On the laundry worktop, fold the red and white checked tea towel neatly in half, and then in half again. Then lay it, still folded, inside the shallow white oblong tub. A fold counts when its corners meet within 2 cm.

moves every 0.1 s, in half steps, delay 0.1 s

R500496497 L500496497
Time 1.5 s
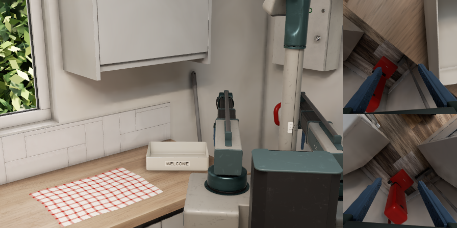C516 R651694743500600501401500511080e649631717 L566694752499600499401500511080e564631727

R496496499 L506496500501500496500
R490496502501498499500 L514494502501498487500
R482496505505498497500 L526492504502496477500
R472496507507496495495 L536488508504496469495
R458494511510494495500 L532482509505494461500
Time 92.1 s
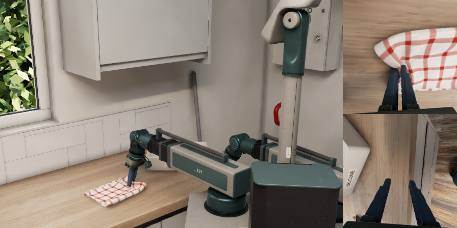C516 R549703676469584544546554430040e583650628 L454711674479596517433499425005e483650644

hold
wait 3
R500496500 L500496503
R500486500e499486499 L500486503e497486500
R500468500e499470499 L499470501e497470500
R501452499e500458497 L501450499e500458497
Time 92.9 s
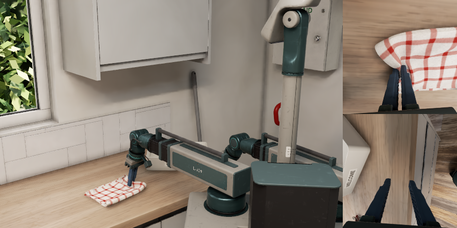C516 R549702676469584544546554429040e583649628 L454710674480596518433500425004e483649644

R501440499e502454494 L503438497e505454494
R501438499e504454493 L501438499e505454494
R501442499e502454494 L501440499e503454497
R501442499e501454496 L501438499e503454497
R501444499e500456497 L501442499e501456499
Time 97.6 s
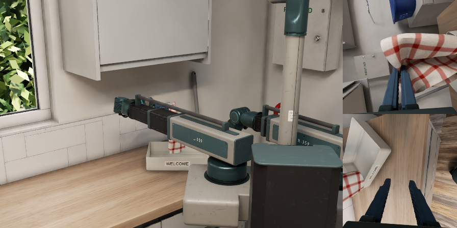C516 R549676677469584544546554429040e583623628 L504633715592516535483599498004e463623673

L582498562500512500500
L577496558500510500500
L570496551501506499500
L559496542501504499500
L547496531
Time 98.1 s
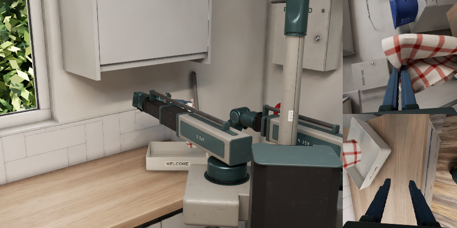C516 R549676677469584544546554429040e583623628 L525633732595516525483599500004e478623693

L531496519
L520496510
L510496504
hold
hold
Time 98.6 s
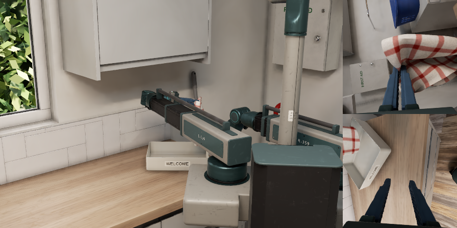C516 R549676677469584544546554429040e583623628 L532633737596516524483599500004e484623699

hold
hold
hold
L492496500
L482496502
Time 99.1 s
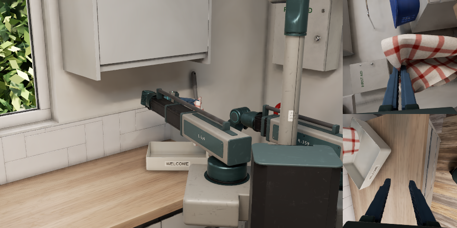C516 R549676677469584544546554429040e583623628 L532633737596516525483599500004e484623699

L468496506
L462496506
L471498506
L482498502
hold
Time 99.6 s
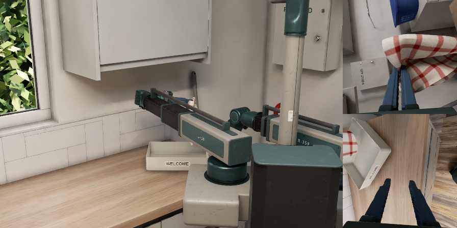C516 R549676677469584544546554429040e583623628 L524633739596516525483599500004e477623701

hold
L503496497
hold
hold
hold
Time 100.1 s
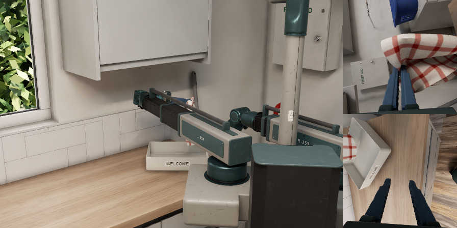C516 R549676677469584544546554429040e583623628 L523633739596516525483599500004e476623702

R503504497e500506497 L501502499e499506501
R503516497e500520497 L501514499e499520501
R501532499e499534499 L501530499e500534500
R501546499e497542503 L503544497e500542500
R501556499e495546506 L503554497e501546499
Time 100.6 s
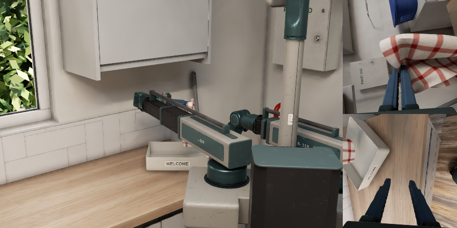C516 R549681677469584544546554429040e583629628 L523638740596516525483599500004e476629702

R503556497e495546506 L503556497e500546500
R503552497e499546501 L503550497e500546500
R503550497e499544499 L503546497e500544500
R501552499e497546500 L501546496e500546500
R501546499e500546497 L500542497e499546501
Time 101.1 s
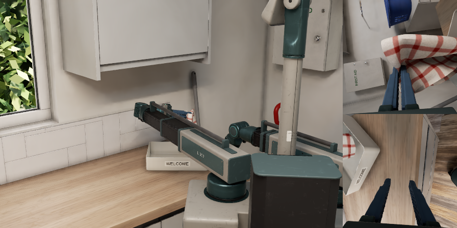C516 R549693677470585543546553429040e583639629 L523651740595518525482598500004e476639702

R500534497e504542493 L501530499e497542500
R501516496 L503514497
L503500497
hold
hold
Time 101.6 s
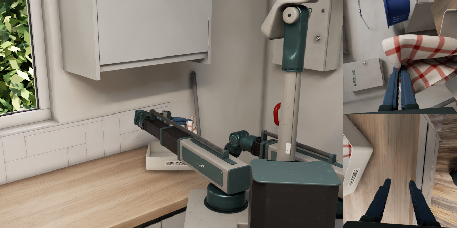C516 R549700676469584544546554429040e583647628 L523658740596516525483599500004e476647702

hold
hold
hold
hold
hold
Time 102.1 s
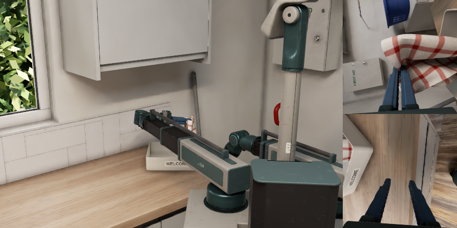C516 R549700676469584544546554429040e583647628 L523657740596516525483599500004e476647702

hold
hold
L494500498501500501500
L484506497502500504500
R501498499 L469518499501500511500
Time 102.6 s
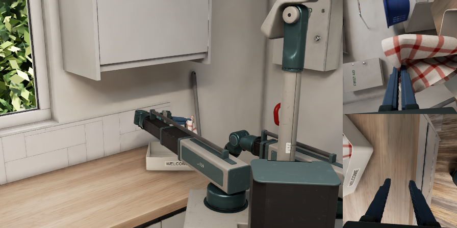C516 R549700676469584544546554429040e583647628 L523658740595517525483599500004e476647702

L457530500499500516500
L452536500501500520500
L450540499503500521500
L453544498501500523500
L457546500500500524500
